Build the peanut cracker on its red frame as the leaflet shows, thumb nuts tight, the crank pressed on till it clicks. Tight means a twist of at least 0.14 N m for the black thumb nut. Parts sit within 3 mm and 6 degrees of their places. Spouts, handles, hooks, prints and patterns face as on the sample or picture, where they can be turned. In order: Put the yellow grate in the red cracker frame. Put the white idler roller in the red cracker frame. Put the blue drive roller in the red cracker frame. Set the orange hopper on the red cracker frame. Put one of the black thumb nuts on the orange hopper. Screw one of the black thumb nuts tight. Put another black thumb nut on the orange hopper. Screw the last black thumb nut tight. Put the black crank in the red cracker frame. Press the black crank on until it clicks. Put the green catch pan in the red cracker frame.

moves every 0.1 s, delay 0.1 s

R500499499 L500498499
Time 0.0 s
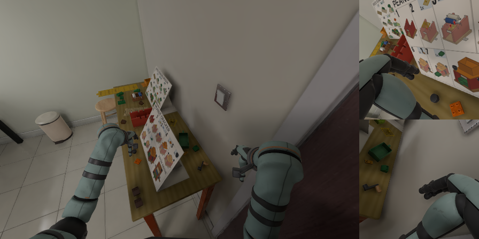C542 R550611315500600500503500600081t513490603i518589604m503590605e549627252 L444635355500600500497500400081t513510603i518411604m503410605e424621268 E502540

Re505500501
Re510501501
hold
L501499499
hold
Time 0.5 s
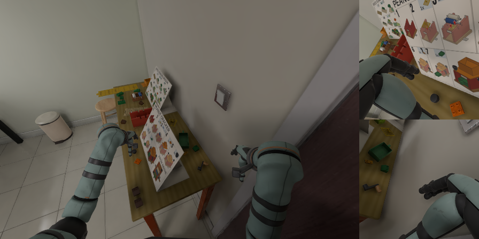C542 R550611315500600500503500600081t513490603i518589604m503590605e551627252 L444635355500600500497500400081t513510603i518411604m503410605e424621268 E502540

hold
hold
B498504498
B495512494
B491522490
B486531486
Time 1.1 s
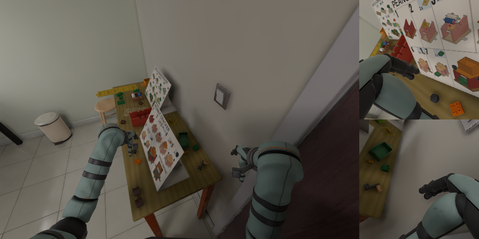C542 R549611315499600500503500600081t513490603i518589604m503590605e549627251 L443635355499600500497500400081t513510603i518411604m503410605e421621267 E502540

B482540481
B480547478
B478553475
B476557473
B474560472
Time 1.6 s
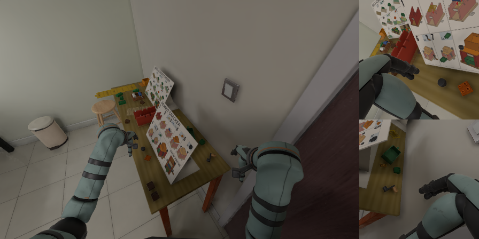C542 R550611315500600500503500600081t513490603i518589604m503590605e551627252 L444635355500600500497500400081t513510603i518411604m503410605e423621268 E502540

B474560472
B475560472
B476558473
R501499500 B477554474
B480547477
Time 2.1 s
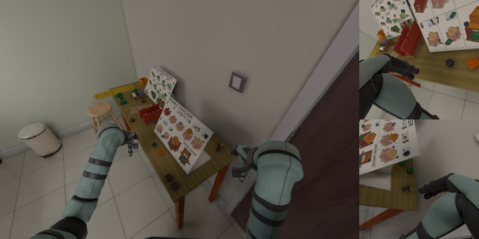C541 R550611316500600500503500600081t513490603i518589604m503590605e552627252 L444635356500600500497500400081t513510603i518411604m503410605e425621268 E502540

B483540481
B486532485
B490522489
B494513494
hold
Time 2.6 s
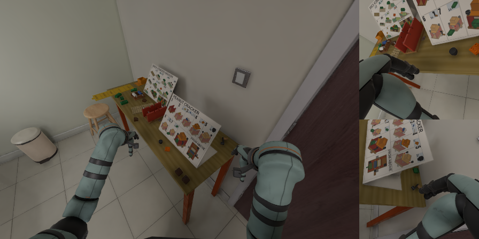C541 R551610316500600500503500600081t513490603i518589604m503590605e554627253 L445635356500600500497500400081t513510603i518411604m503410605e426621269 E502540

B500503498
B501507494
B501512490
B500516487
B500521484
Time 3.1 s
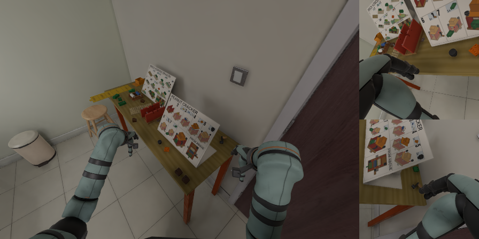C542 R549611315500600500503500600081t513490603i518589604m503590605e550627251 L443635355500600500497500400081t513510603i518411604m503410605e422621267 E502540

B501525480
B501529476
B501532473
B502536470
B502540468
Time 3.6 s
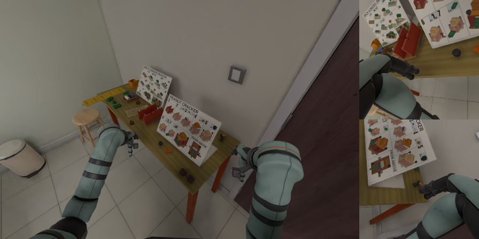C542 R550611316500600500503500600081t513490603i518589604m503590605e553627252 L444635355500600500497500400081t513510603i518411604m503410605e425621267 E502540

B502544465
B502548461
B502551458
B503554456
B503557454
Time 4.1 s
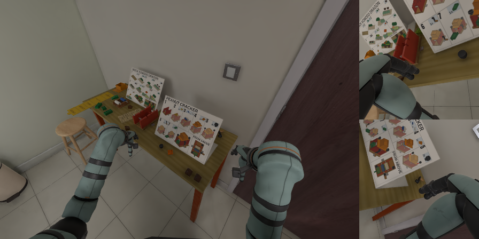C542 R550611316500600500503500600081t513490603i518589604m503590605e554627253 L444635356500600500497500400081t513510603i518411604m503410605e426621267 E502540

B503560452
B504562450
B504564448
B504566446
B505568444
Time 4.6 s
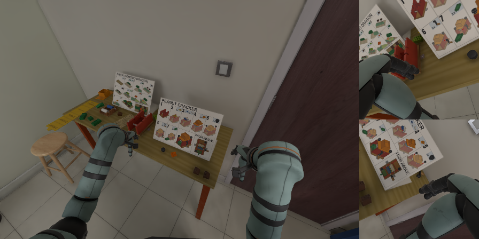C542 R550611316500600500503500600081t513490603i518589604m503590605e551627252 L444635356500600500497500400081t513510603i518411604m503410605e424621268 E502540

B505570443
B505572442
B505572441
B505573440
B505574440
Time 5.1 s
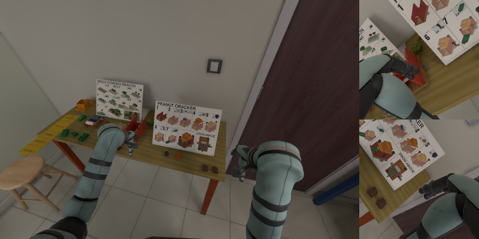C541 R550611316500600500503500600081t513490603i518589604m503590605e555627253 L444635356500600500497500400081t513510603i518411604m503410605e427621266 E502540

B505575440
B505575440
B505574439
B505574439
B505573441
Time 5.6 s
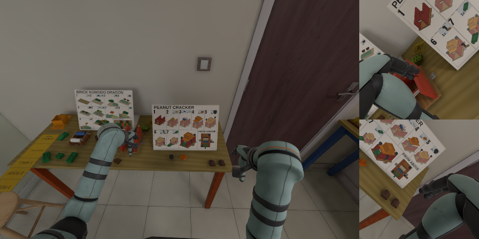C541 R550611316500600500503500600081t513490603i518589604m503590605e555627254 L444635356500600500497500400081t513510603i518411604m503410605e427621266 E502540

B505572442
B505571442
B504569443
B504568445
B504566447
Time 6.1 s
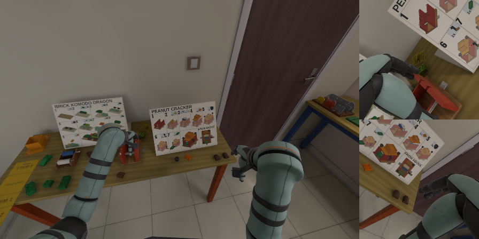C542 R550611316500600500503500600081t513490603i518589604m503590605e555627253 L444635356500600500497500400081t513510603i518411604m503410605e427621266 E502540

B504564448
B504562449
B504559452
B503556455
B503553456
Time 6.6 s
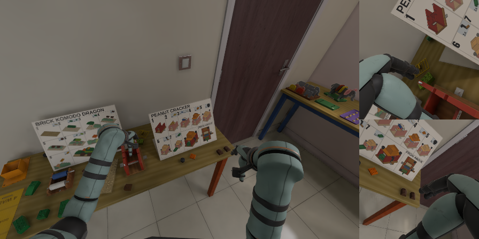C542 R550611316500600500503500600081t513490603i518589604m503590605e555627253 L444635356500600500497500400081t513510603i518411604m503410605e427621267 E502540

B503550459
B502547462
B502544465
B502540467
B501536471
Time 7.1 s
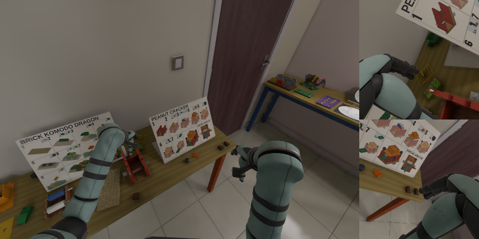C542 R550611315500600500503500600081t513490603i518589604m503590605e552627252 L444635355500600500497500400081t513510603i518411604m503410605e425621268 E502540

B501532474
B501528477
B501524480
B500520484
B500516488
